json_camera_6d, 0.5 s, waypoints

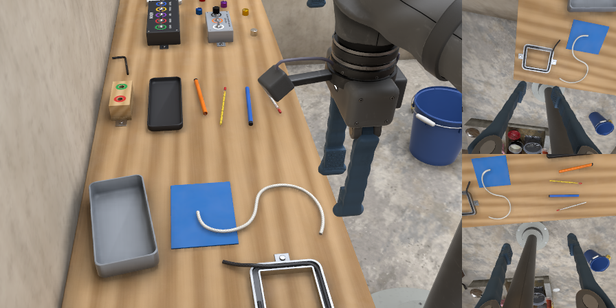R 170 -238 854, 0 77 63, -18 -62 76, 124. L 133 35 597, 1 77 64, -10 -63 77, 57. Camera 624, 0 -77 -63
{"right": {"position": [0.170, -0.238, 0.854], "rotation": [-0.983, 0.117, -0.142, -0.184, -0.624, 0.760], "gripper": 0.124}, "left": {"position": [0.133, 0.035, 0.597], "rotation": [-0.995, 0.071, -0.070, -0.099, -0.631, 0.769], "gripper": 0.057}}

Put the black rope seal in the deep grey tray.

{"right": {"position": [0.170, -0.238, 0.855], "rotation": [-0.983, 0.117, -0.142, -0.184, -0.623, 0.760], "gripper": 0.124}, "left": {"position": [0.003, 0.126, 0.723], "rotation": [-0.976, -0.141, 0.166, 0.218, -0.616, 0.757], "gripper": 0.033}}
